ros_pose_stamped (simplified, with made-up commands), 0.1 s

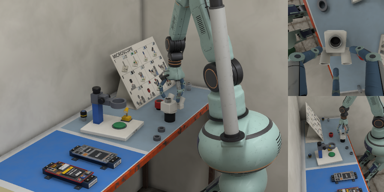R 223 -219 876, 1 -1 -100, 59 -81 1, 80, tips 0 -48 147, 41 24 147, -41 24 146. Base. Camera -305 1759 1683, 30 -88 -37, -95 -32 -1
pose: {position: {x: 0.2228, y: -0.2190, z: 0.8764}, orientation: {x: 0.951, y: 0.308, z: 0.003, w: 0.004}}
gripper: {position: 0.0795}
thumb: {thumb_x: 0.0000, thumb_y: -0.0477, thumb_z: 0.1465}
index: {index_x: 0.0415, index_y: 0.0239, index_z: 0.1468}
middle: {middle_x: -0.0414, middle_y: 0.0238, middle_z: 0.1464}
base: {forward: 0.0000, left: 0.0000, turn_left: 0.000}

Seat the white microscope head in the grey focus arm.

pose: {position: {x: 0.2228, y: -0.2190, z: 0.8494}, orientation: {x: 0.952, y: 0.307, z: 0.004, w: 0.005}}
gripper: {position: 0.0797}
thumb: {thumb_x: 0.0000, thumb_y: -0.0482, thumb_z: 0.1465}
index: {index_x: 0.0413, index_y: 0.0236, index_z: 0.1468}
middle: {middle_x: -0.0417, middle_y: 0.0240, middle_z: 0.1464}
base: {forward: -0.0001, left: 0.0000, turn_left: 0.000}
